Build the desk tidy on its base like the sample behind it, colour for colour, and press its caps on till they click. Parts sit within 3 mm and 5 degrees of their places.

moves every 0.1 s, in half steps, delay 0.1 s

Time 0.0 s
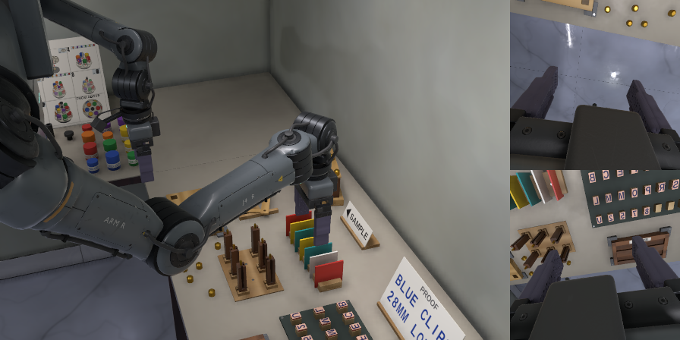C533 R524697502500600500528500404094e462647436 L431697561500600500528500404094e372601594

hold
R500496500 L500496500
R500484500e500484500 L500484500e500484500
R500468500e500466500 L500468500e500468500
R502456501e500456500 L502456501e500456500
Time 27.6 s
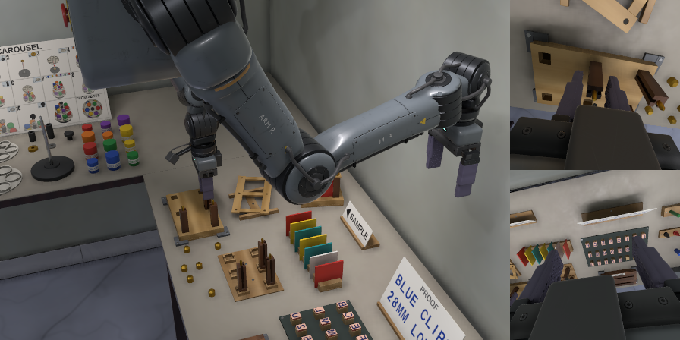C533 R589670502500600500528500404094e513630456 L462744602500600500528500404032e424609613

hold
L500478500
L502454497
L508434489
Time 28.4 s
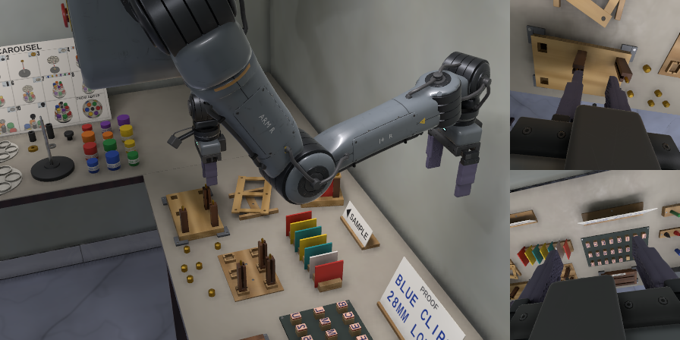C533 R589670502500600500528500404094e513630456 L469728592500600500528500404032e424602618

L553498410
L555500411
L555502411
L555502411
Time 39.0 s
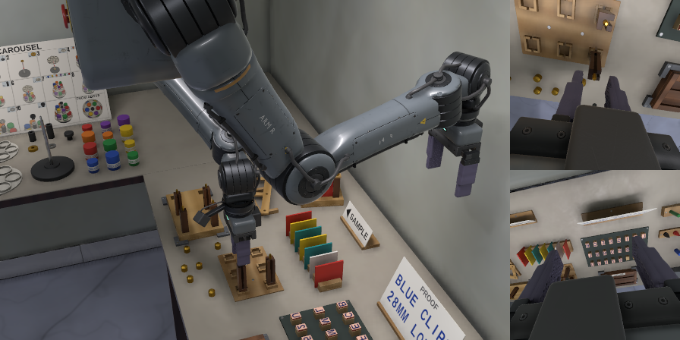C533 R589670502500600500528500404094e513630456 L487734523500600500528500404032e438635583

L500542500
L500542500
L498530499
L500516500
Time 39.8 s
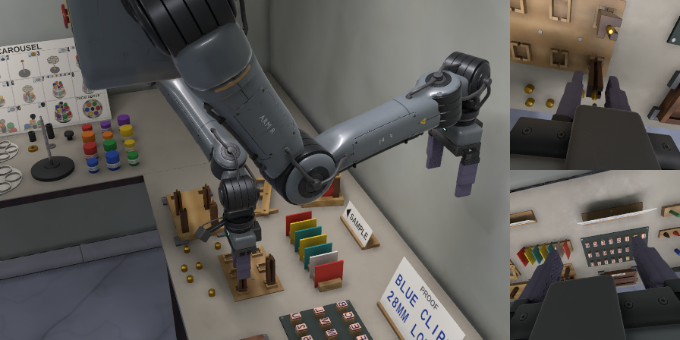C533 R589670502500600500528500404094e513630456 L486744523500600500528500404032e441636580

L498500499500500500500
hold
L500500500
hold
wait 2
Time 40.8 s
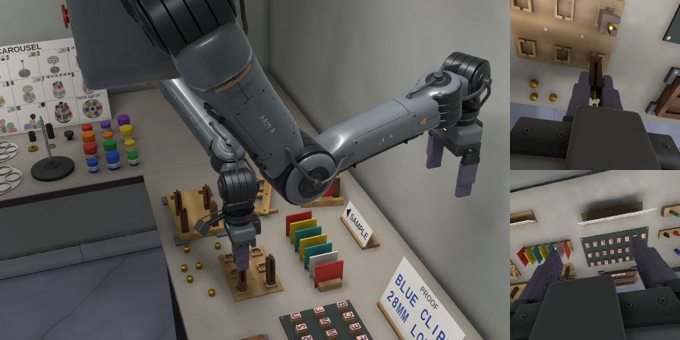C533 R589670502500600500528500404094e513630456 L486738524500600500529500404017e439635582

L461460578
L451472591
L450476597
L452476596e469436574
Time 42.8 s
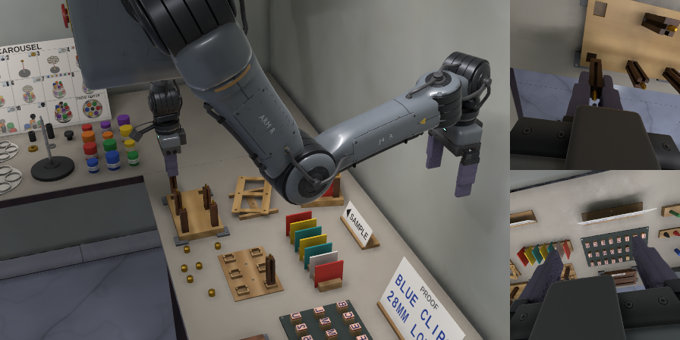C533 R589670502500600500528500404094e513630456 L437735615500600500529500404017e416591622

L499516504
L500504500
hold
hold
hold
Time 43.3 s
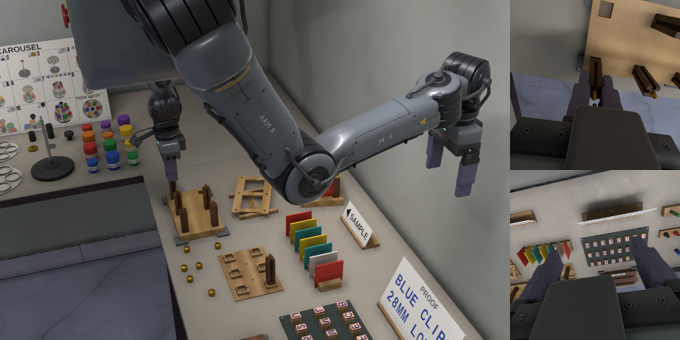C533 R589670502500600500528500404094e513630456 L437739616500600500528500404017e417596620

L500502500
L500506500
L500508500
L500510500
L500510500
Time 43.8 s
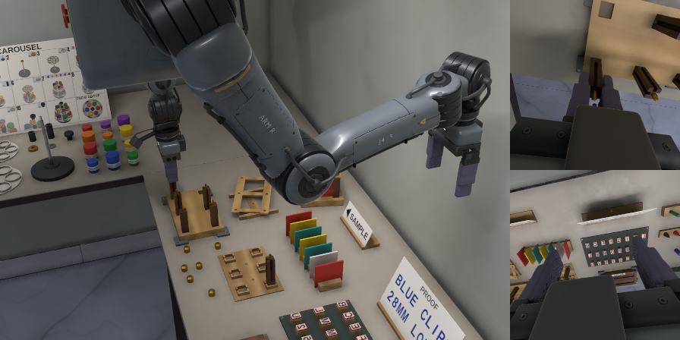C533 R589670502500600500528500404094e513630456 L437740616500600500529500404017e417597619

L500510500
L500508500
L500508500
L500510500
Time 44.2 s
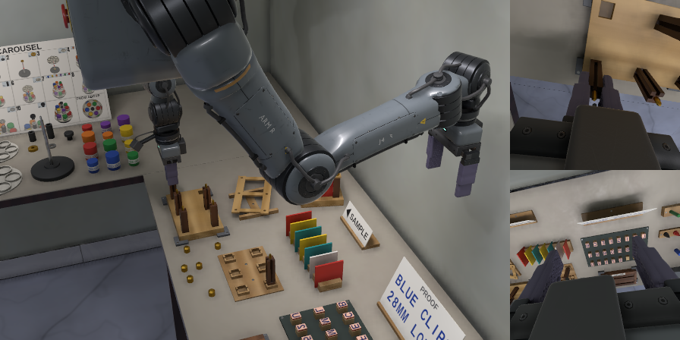C533 R589670502500600500528500404094e513630456 L437742616500600500529500404017e418599618

L500510500500500500515
hold
L500502500
hold
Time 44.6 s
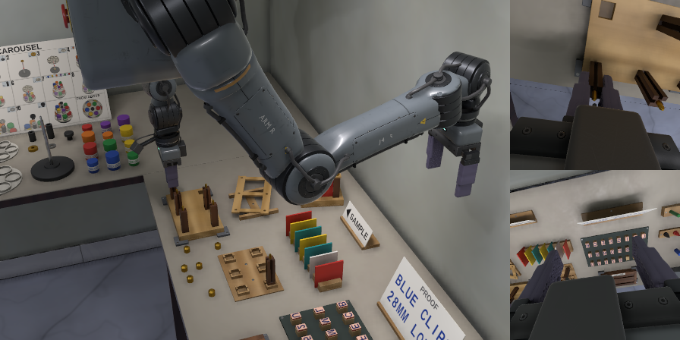C533 R589670502500600500528500404094e513630456 L437744616500600500529500404017e418601617

hold
hold
hold
hold
hold
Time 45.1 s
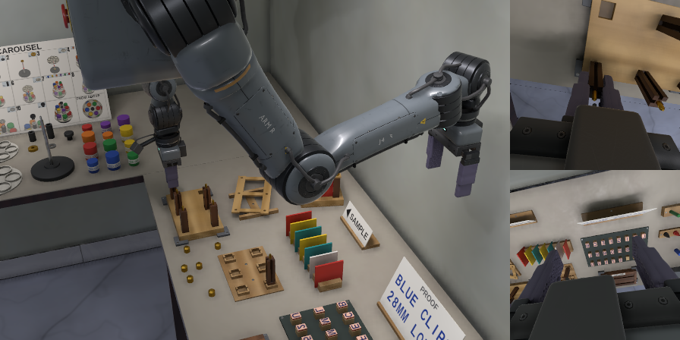C533 R589670502500600500528500404094e513630456 L437744616500600500529500404032e418601617

hold
hold
hold
L501476498
L502452497
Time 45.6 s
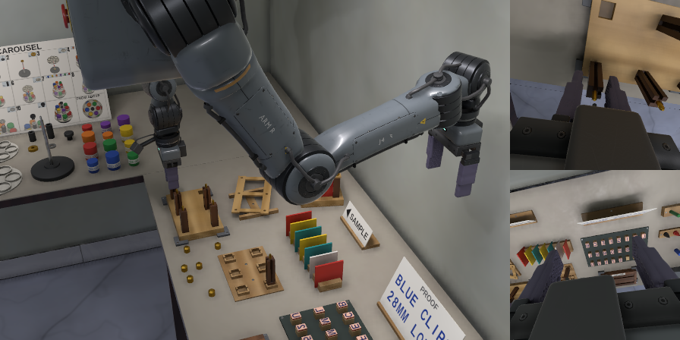C533 R589670502500600500528500404094e513630456 L437743616500600500529500404032e418601617

L510432490
L521428471
L539450447
L554478426
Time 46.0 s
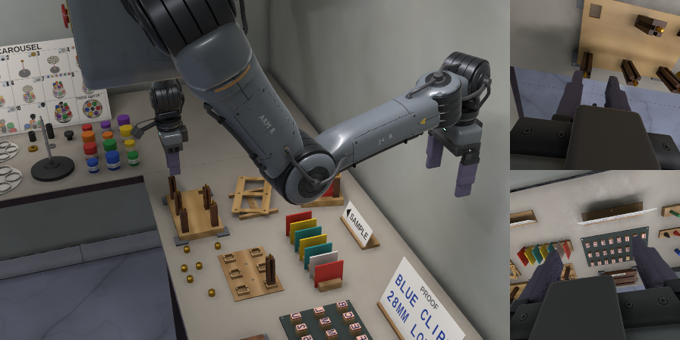C533 R589670502500600500528500404094e513630456 L441729611500600500529500404032e417589623

L563496413
L563500413
L563502413
L563502413
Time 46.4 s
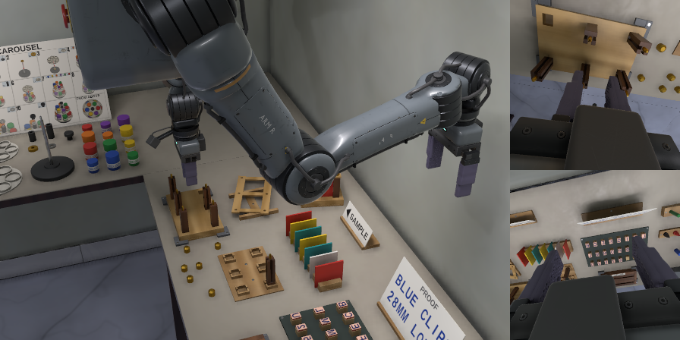C533 R589670502500600500528500404094e513630456 L454728593500600500529500404032e419594621

L565500414e524554473
L564500415
L563500413
L562502411
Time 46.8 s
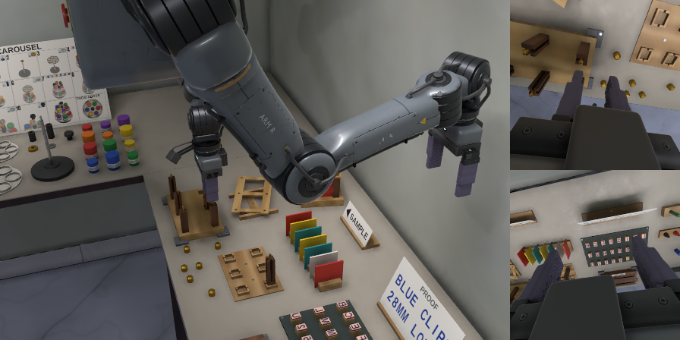C533 R589670502500600500528500404094e513630456 L469728574500600500529500404032e423606615

L562502414
L564500415
L563500413
L563502413e548554441
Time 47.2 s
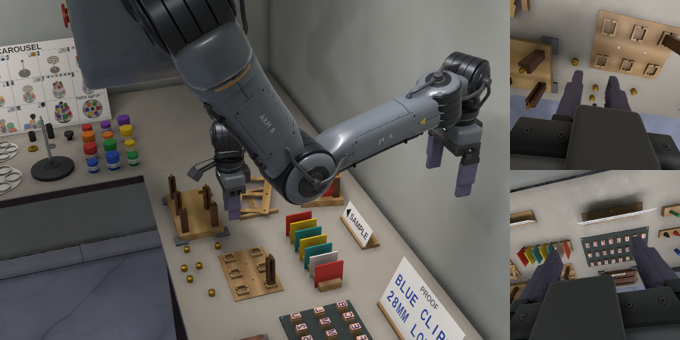C533 R589670502500600500528500404094e513630456 L483728555500600500529500404032e430620605

L565500414e553550437
L563500417e551546433
L556508420e549538432
L550516428
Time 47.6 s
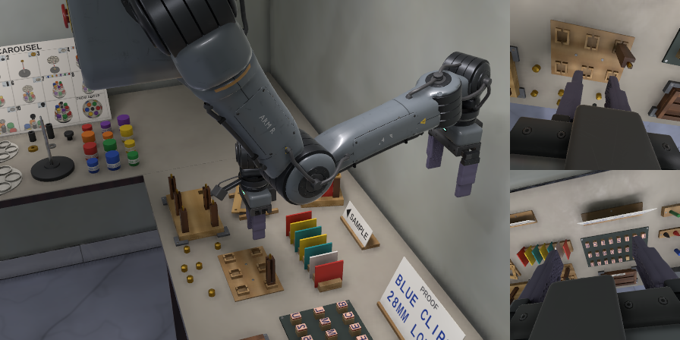C533 R589670502500600500528500404094e513630456 L497728537500600500529500404032e441631591

L536522454
L516526482
L502518497
hold
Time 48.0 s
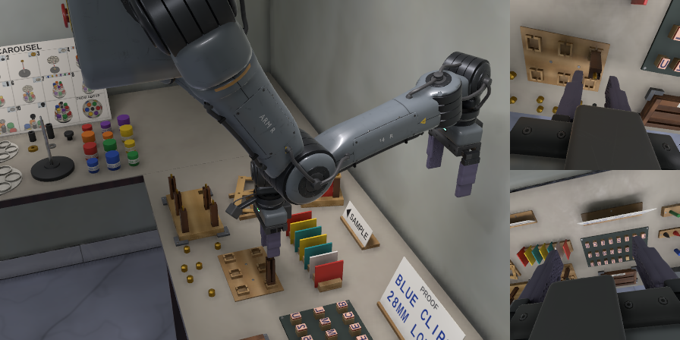C533 R589670502500600500528500404094e513630456 L503733528500600500529500404032e449635581

hold
hold
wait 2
L500516500
L499534502
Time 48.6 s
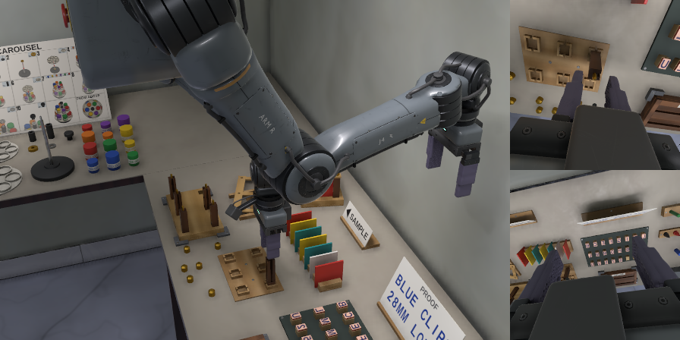C533 R589670502500600500528500404094e513630456 L503734528500600500529500404032e449635581

L500542500
L500542500
L501530498
L500516500
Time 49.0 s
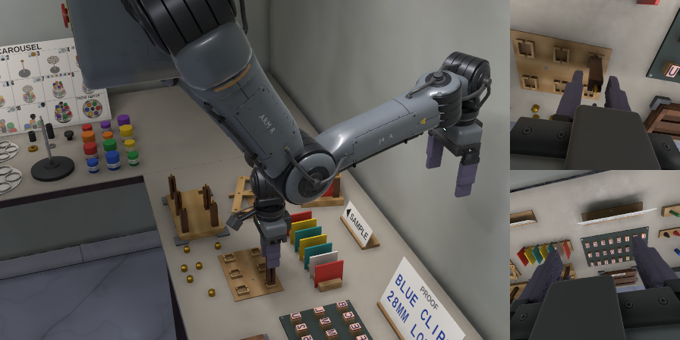C533 R589670502500600500528500404094e513630456 L503743528500600500529500404032e453636578

L500506500
hold
hold
L500500500500500500476
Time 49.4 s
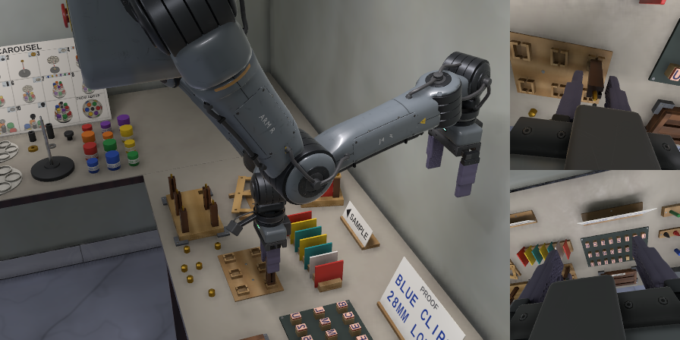C533 R589670502500600500528500404094e513630456 L503744528500600500528500404032e453636578

L500500500
hold
hold
hold
hold
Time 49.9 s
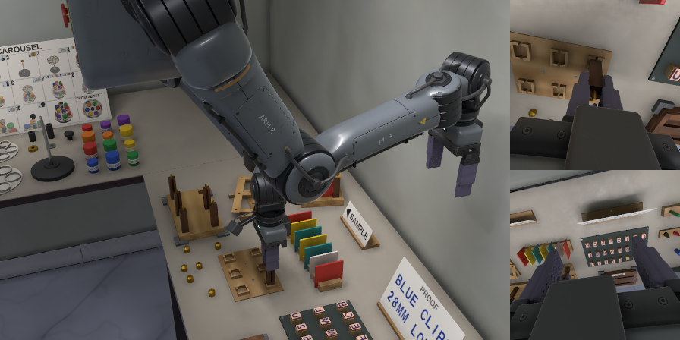C533 R589670502500600500528500404094e513630456 L503744528500600500528500404018e453636578

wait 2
L500480500
L498458506e486494522
L486448529e473488540
L472450556e460480555
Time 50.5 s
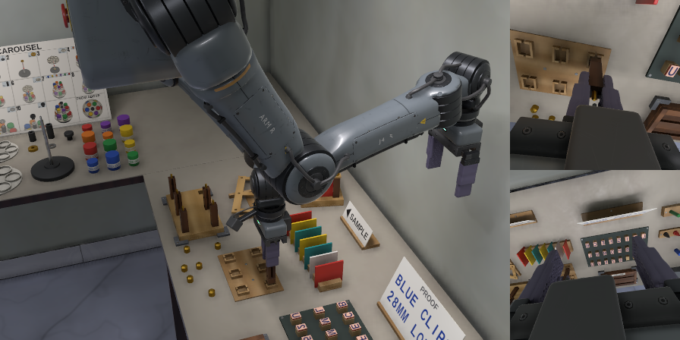C533 R589670502500600500528500404094e513630456 L503740528500600500528500404017e451636580

L461462578e453470565
R500500500 L456472592e451462571
L452476596e453454572
L451476598
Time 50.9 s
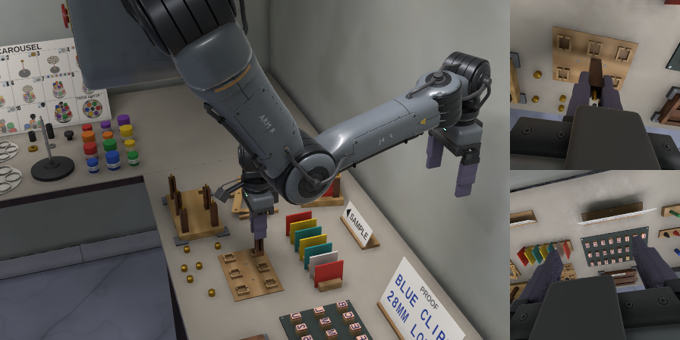C533 R589670502500600500528500404094e513630456 L494730547500600500528500404017e439627597

L454476598
L452476596
L452476596
L454476598
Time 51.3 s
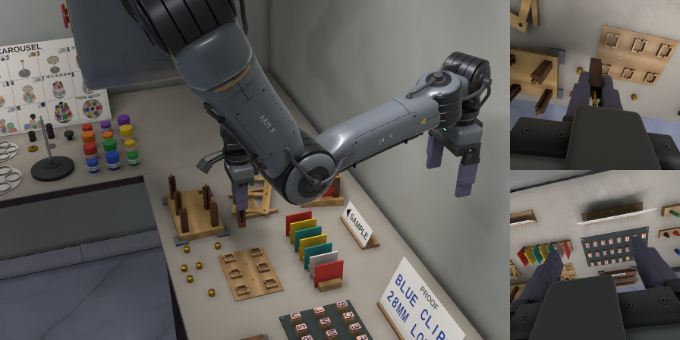C533 R589670502500600500528500404094e513630456 L485725565500600500528500404017e432617608

L452478596
L452478596
L453476595
L455478596
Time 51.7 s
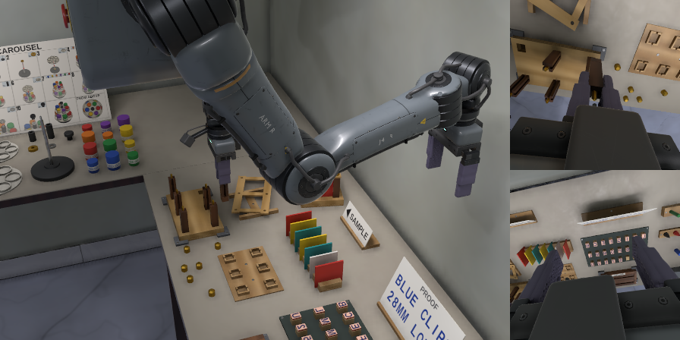C533 R589670502500600500528500404094e513630456 L474720586500600500529500404017e424601619

L456488594
L457504590
L461536578
L466566567e503526490
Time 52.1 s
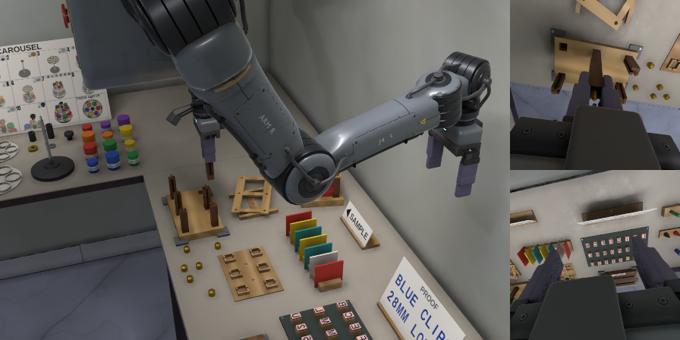C533 R589670502500600500528500404094e513630456 L464718607500600500529500404017e421588625

L470580555
L478578548
L484562528
L495538511
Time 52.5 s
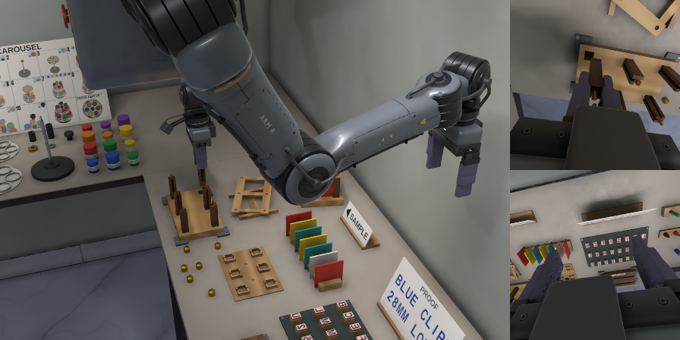C533 R589670502500600500528500404094e513630456 L457734620500600500528500404017e422597621

L500516503
hold
L500500500
hold
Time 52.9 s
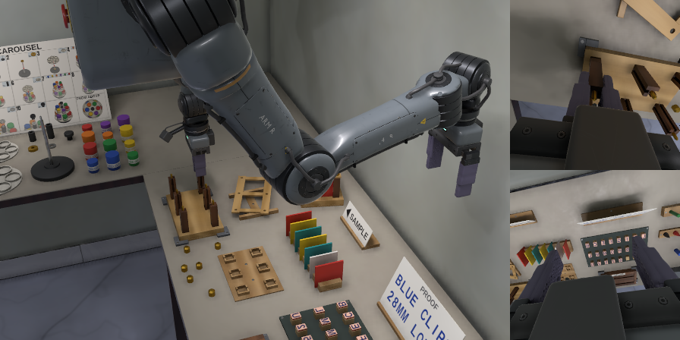C533 R589670502500600500528500404094e513630456 L456739621500600500528500404017e423601619

hold
L500502500
L500506500
L500508500
L500510500
L499510502
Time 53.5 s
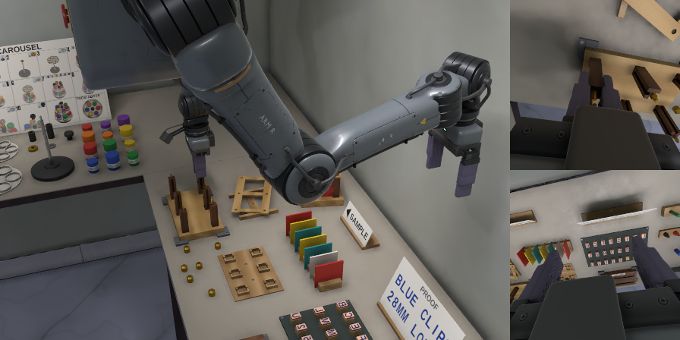C533 R589670502500600500528500404094e513630456 L456740621500600500529500404017e423602618

L500510500
L500510500
L500508500
L500508500
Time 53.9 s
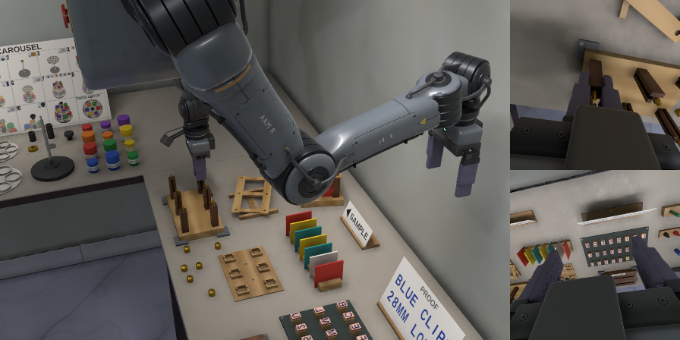C533 R589670502500600500528500404094e513630456 L456742621500600500528500404017e424604617

L500510500500500500515
hold
L500502500
hold
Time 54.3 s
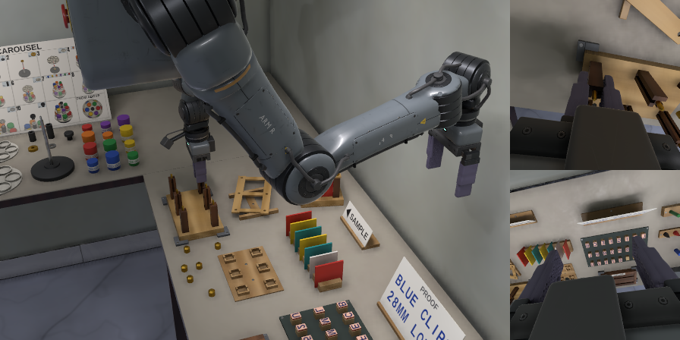C533 R589670502500600500528500404094e513630456 L456744621500600500529500404027e424606616

hold
hold
hold
L500478500500500500486
L501454498
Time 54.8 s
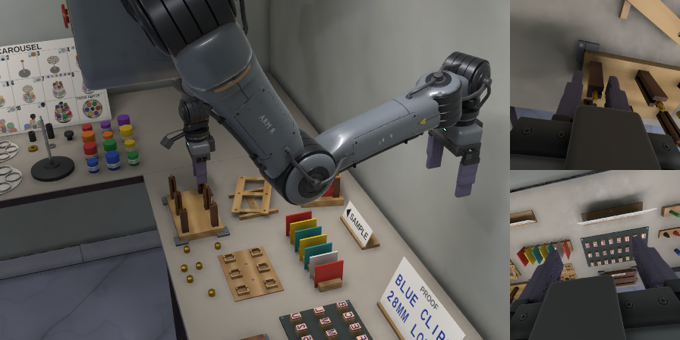C533 R589670502500600500528500404094e513630456 L456743621500600500529500404032e424606616

L507432497
L517424487
L541448471
L566480454
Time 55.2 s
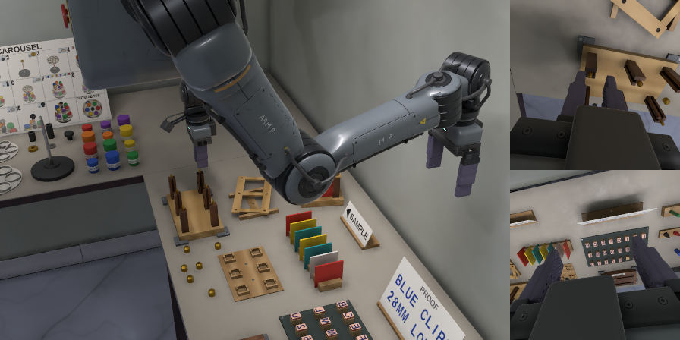C533 R589670502500600500528500404094e513630456 L459729620500600500528500404019e421595622

L583504439
L585510441
L587512442
L587512442e550552472
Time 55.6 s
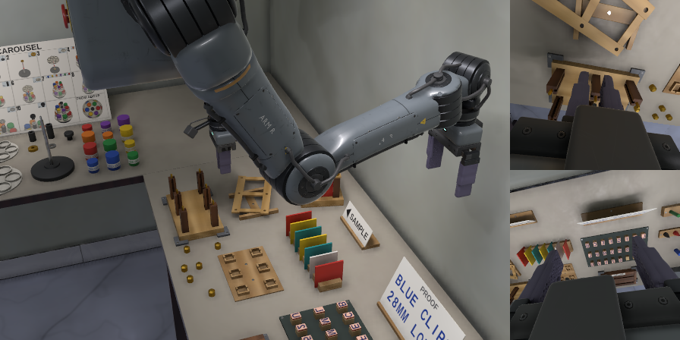C533 R589670502500600500528500404094e513630456 L479730606500600500529500404018e429605618

L585514441
L584514442
L583512439
L585512441
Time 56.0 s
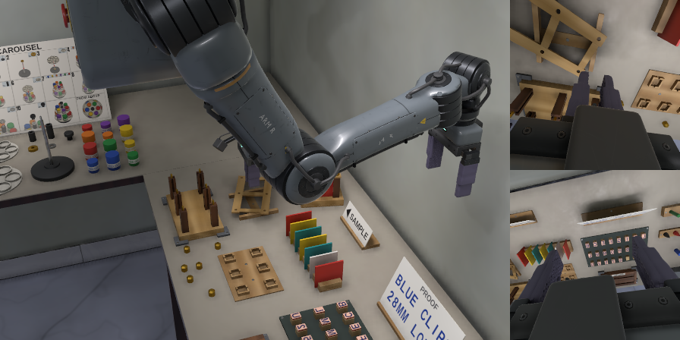C533 R589670502500600500528500404094e513630456 L496732595500600500529500404018e438613612

L585512441
L582514441
L579518446
L570522452
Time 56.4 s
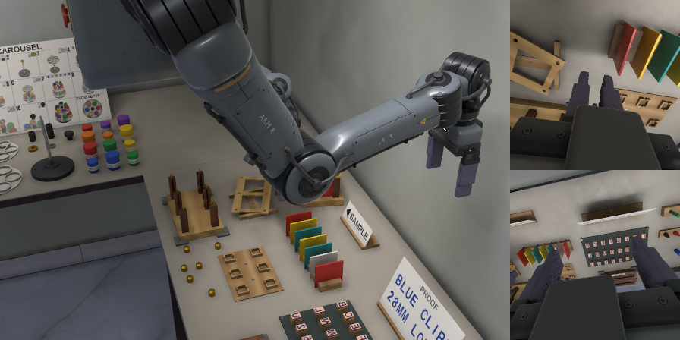C533 R589670502500600500528500404094e513630456 L514735582500600500528500404018e452622602

L545526468
L519528487
L504518498
hold
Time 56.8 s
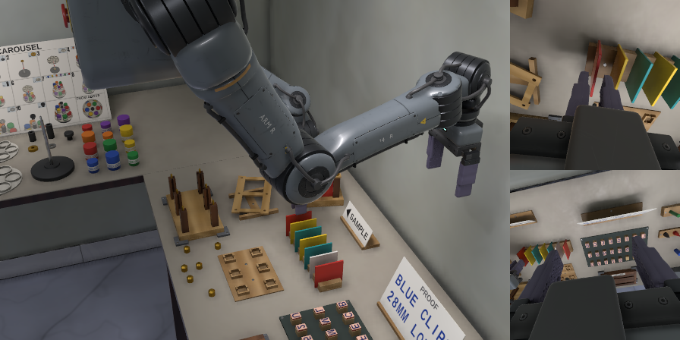C533 R589670502500600500528500404094e513630456 L523741576500600500528500404018e463627593

hold
L499500502
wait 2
L500510500
L500520500
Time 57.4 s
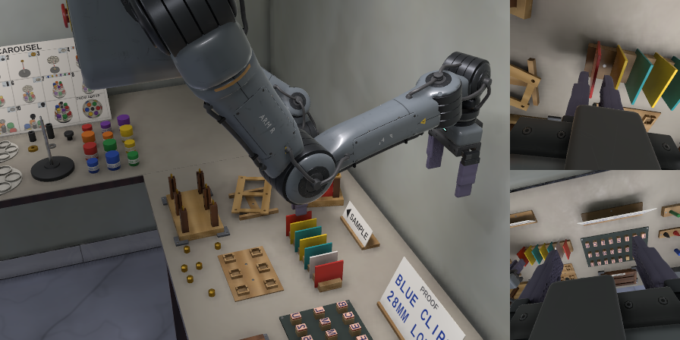C533 R589670502500600500528500404094e513630456 L523741576500600500528500404018e463627592

L501524498
L500524500
L499520502
L500514500
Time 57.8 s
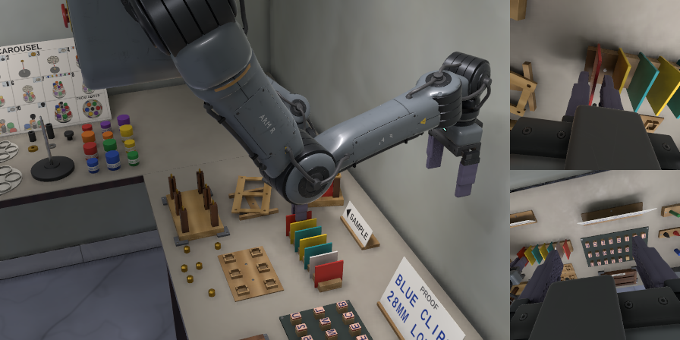C533 R589670502500600500528500404094e513630456 L523746576500600500528500404018e465628590

L501506498
hold
L499500502500500500482
hold
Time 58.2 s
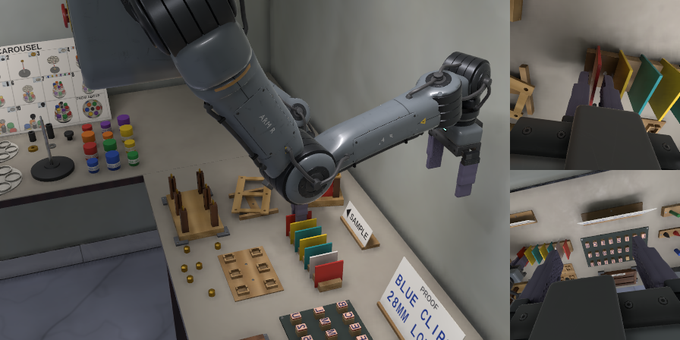C533 R589670502500600500528500404094e513630456 L523748576500600500528500404018e466629589

hold
hold
hold
hold
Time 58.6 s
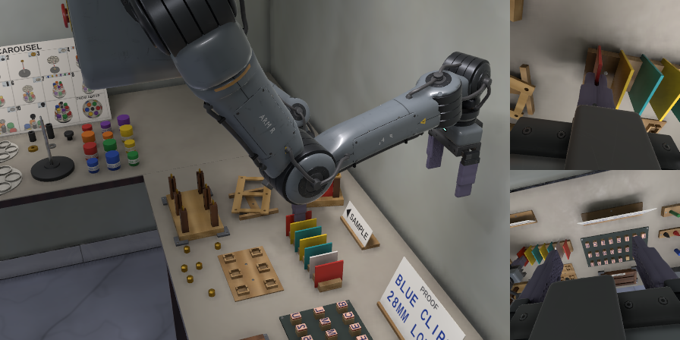C533 R589670502500600500528500404094e513630456 L523748576500600500528500404003e466629589

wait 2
L500482500
L500462500
L494444505500496500500e473484540
L483438510500488500500e463482545
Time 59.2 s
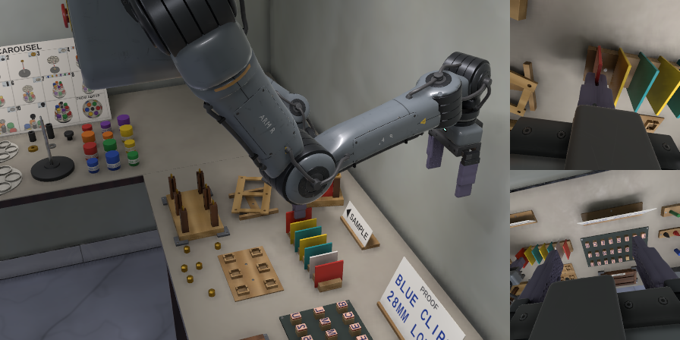C533 R589670502500600500528500404094e513630456 L523744576500600500528500404003e464628591

L467454518500478500500e453486538
L452476525500468500500
L447486528500464500500
L449486530500464500500
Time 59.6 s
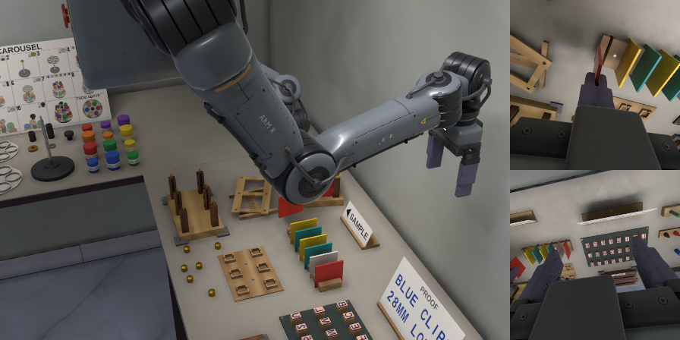C533 R589670502500600500528500404094e513630456 L516734580500600500543500410003e454624599

L449486530500462500500
L449486530500462500500
L449486530498464499500
L449486530498464499500
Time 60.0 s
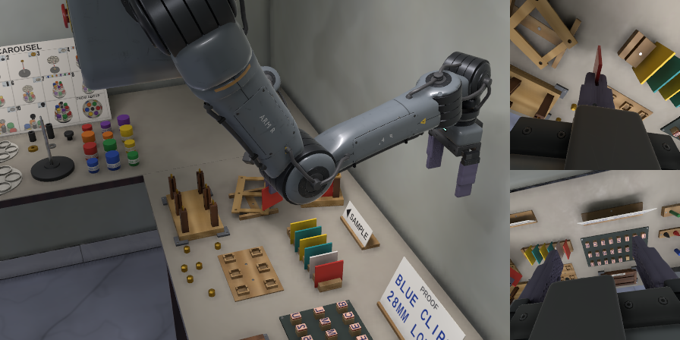C533 R589670502500600500528500404094e513630456 L505731586500600501567500426003e441622604

L449486530500464500500
L449486530500464500500
L449486530500464500500
L449488530500464500500
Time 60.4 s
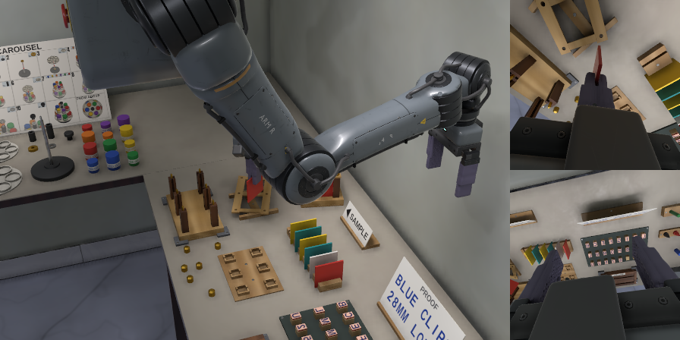C533 R589670502500600500528500404094e513630456 L494727593501600500585499447003e430617608

L449486530500464500500
L449486530500464500500e463466520
L449486530500464500500
L449486530500464500500
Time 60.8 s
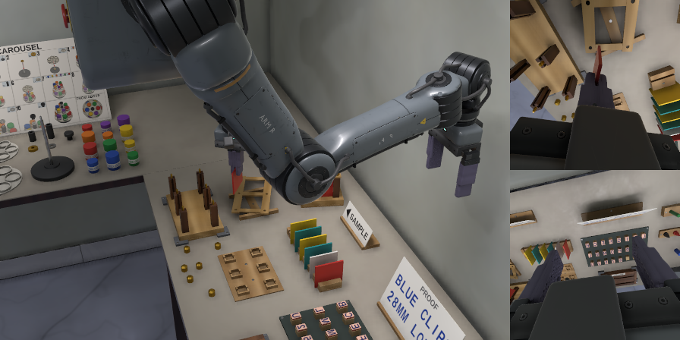C533 R589670502500600500528500404094e513630456 L482724599501600500596500472003e421610611

L447486528500464500500
L449486530500464500500
L449486530500464500500
L450488531500464500500e468468504
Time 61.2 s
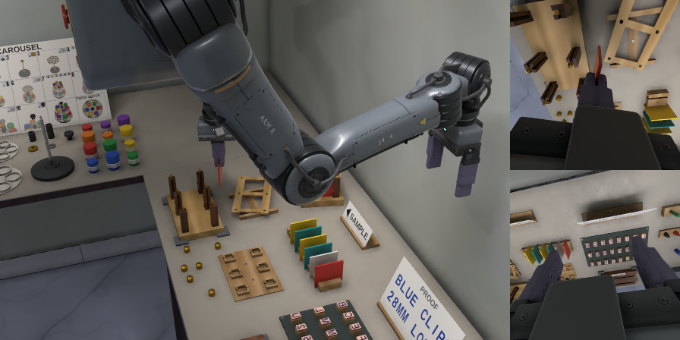C533 R589670502500600500528500404094e513630456 L470721605500600501600500500003e413602614

L454496526500466500500e463484490
L462506522500472500500e462500480
L476516512500484500500e475514477
L491518506500494500500e488520479
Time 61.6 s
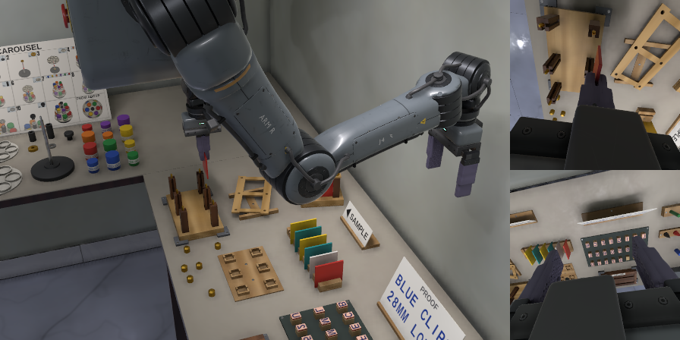C533 R589670502500600500528500404094e513630456 L461720611500600500597500525003e405598613

L499512502
L500504500
hold
hold
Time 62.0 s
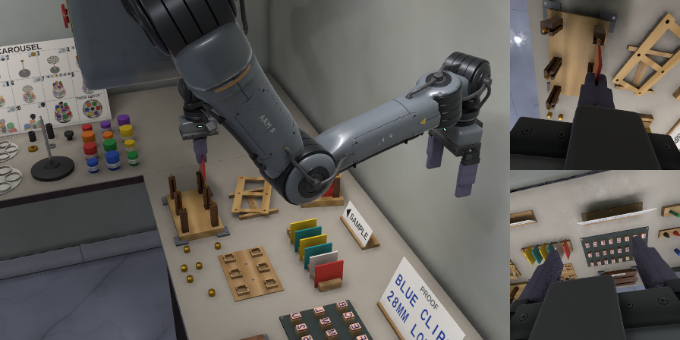C533 R589670502500600500528500404094e513630456 L459723612500600501596499527003e404601610

hold
L500504500
L497506500e492512487
L498508499e490516480
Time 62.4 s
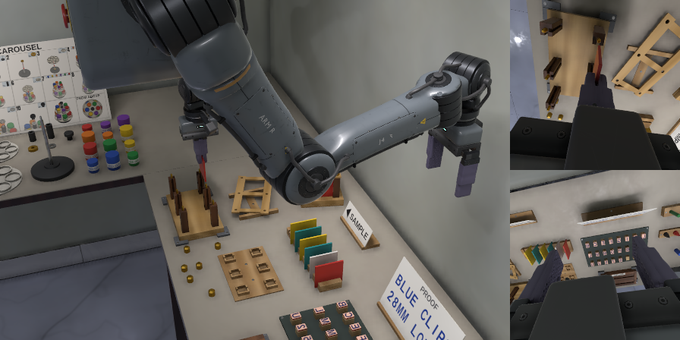C533 R589670502500600500528500404094e513630456 L459723612500600500596499527003e404601610

L498510499e495514484
L502508501e500512490
L502508501
L499510502
